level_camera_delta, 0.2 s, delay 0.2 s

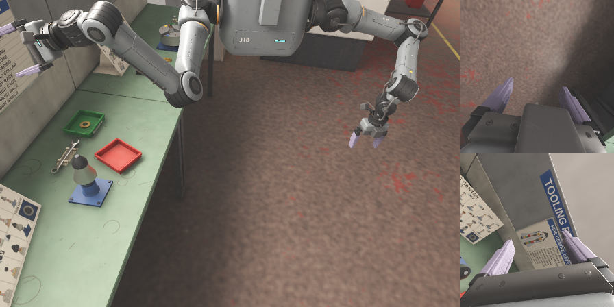R -543 446 743, -92 38 -4, -38 -88 28, 94. L 624 853 909, 0 100 0, -100 0 -9, 94. Base. Camera 2043, 6 72 69, 100 -8 0

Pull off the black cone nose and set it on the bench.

R492494527464532473500 L500500500 B500500500
